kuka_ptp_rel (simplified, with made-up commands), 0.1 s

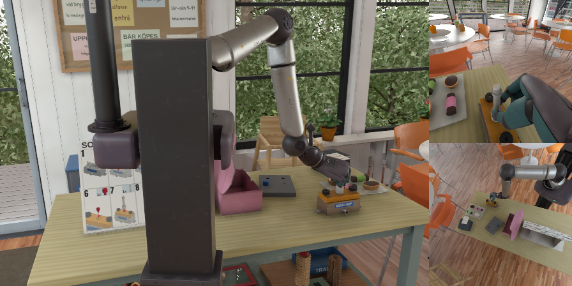R joints 41 73 -11 102 25 -44 55, 371 -449 105, 51 -26 -82, -34 -94 8, 1, tips 16 36 124, 16 58 126, 7 45 63, -10 43 56, -22 42 51. Torso joints 906. Base. Camera -823 -139 589, 96 8 -28, 8 -100 -2

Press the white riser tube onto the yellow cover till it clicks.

GRIP(0.4)
